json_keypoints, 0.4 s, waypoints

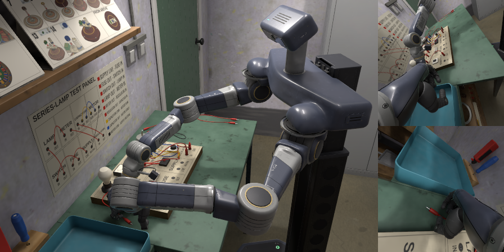R 642 84 25, 0 0 -100, 74 67 0, 11, tips 16 28 107, 17 65 108, 6 44 74, -10 40 66, -22 39 60. L 552 259 160, 0 0 -100, 8 100 0, 10, tips 18 -30 106, 18 -65 108, 6 -44 75, -10 -40 66, -21 -39 59. Base. Camera 475 969 874, -8 -86 -50, -99 12 -5
{"right": {"points": [642.6, 84.7, 145.4, 630.7, 73.8, 25.4, 653.8, 94.8, 25.3], "thumb": [16.5, 28.0, 107.0], "index": [17.5, 64.8, 107.7], "middle": [6.4, 43.7, 74.1], "ring": [-9.6, 40.2, 65.6], "little": [-21.5, 38.6, 59.8]}, "left": {"points": [551.9, 258.9, 280.3, 553.2, 273.5, 160.3, 550.7, 244.0, 160.4], "thumb": [17.8, -29.8, 106.1], "index": [17.7, -64.9, 107.6], "middle": [5.9, -43.9, 74.5], "ring": [-9.7, -39.9, 66.1], "little": [-21.3, -38.7, 59.2]}, "base": [0.0, 0.0, 0.000]}

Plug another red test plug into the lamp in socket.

{"right": {"points": [645.2, 86.9, 112.1, 634.8, 77.2, -7.9, 656.0, 95.9, -7.9], "thumb": [17.3, 30.3, 105.9], "index": [17.4, 64.5, 107.7], "middle": [6.4, 43.9, 73.6], "ring": [-9.6, 40.2, 65.7], "little": [-21.4, 38.6, 59.9]}, "left": {"points": [555.2, 260.1, 278.1, 556.3, 274.8, 158.1, 553.8, 245.0, 158.2], "thumb": [17.8, -29.8, 106.2], "index": [17.7, -64.8, 107.5], "middle": [5.6, -43.4, 75.2], "ring": [-9.7, -40.0, 66.2], "little": [-20.9, -39.2, 58.8]}}
